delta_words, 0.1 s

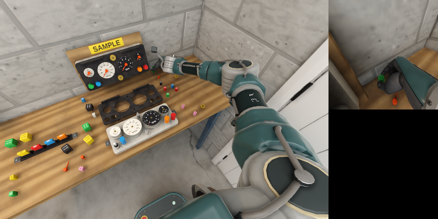R -61 568 696, -62 74 25, 36 -1 93, 8, tips 15 30 124, 15 62 125, 6 44 73, -10 40 65, -22 39 58. Base. Camera 597, 0 82 57, 100 0 0

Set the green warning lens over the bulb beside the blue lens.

R up 2 near 1 close 8t502511497i502490497m500500497r500500497l501501497 B500500500
